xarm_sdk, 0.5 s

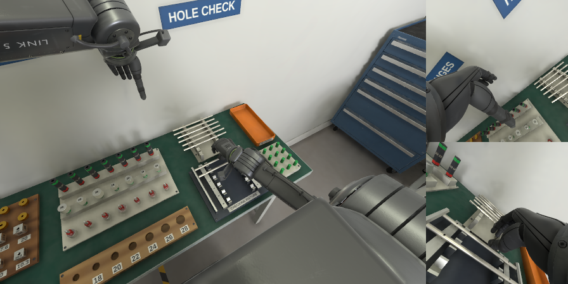R 468 -248 886, 34 0 -94, 94 1 34, 13, tips 13 27 105, 20 52 106, 5 52 106, -8 34 55, -18 33 50. L 562 -65 1198, 0 0 -100, -100 0 0, 81, tips 13 10 103, 18 -89 104, 3 -90 105, -11 -90 102, -24 -88 86. Base. Head -29 52. Camera 119 -38 1476, 54 -30 -79, -48 -88 0
right.set_servo_cartesian([468.4, -248.4, 885.7, 160.2, 0.0, 90.8])
right.set_gripper_position(135)
right.move_thumb(12.7, 26.7, 104.7)
right.move_index(19.8, 52.2, 105.5)
right.move_middle(5.2, 52.0, 105.5)
right.move_ring(-8.1, 34.2, 55.3)
right.move_little(-18.0, 33.0, 50.1)
left.set_servo_cartesian([561.7, -64.7, 1197.6, 179.9, 0.1, -90.0])
left.set_gripper_position(850)
left.move_thumb(12.7, 10.3, 103.3)
left.move_index(17.7, -89.1, 104.3)
left.move_middle(3.3, -89.5, 105.2)
left.move_ring(-10.5, -90.1, 102.1)
left.move_little(-23.7, -87.9, 85.7)
base.move(0.0, 0.0, 0.0)
head.move(-28.6, 51.6)

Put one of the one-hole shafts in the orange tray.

right.set_servo_cartesian([556.2, -247.7, 885.9, 166.9, -0.3, 90.8])
right.move_thumb(12.7, 26.6, 104.9)
right.move_index(19.8, 52.3, 105.6)
right.move_middle(5.2, 52.0, 105.3)
right.move_ring(-8.2, 34.2, 54.4)
right.move_little(-17.4, 33.1, 49.5)
left.set_servo_cartesian([562.3, -64.7, 1197.3, 179.9, 0.1, -90.0])
base.move(-0.1, -0.1, 0.0)
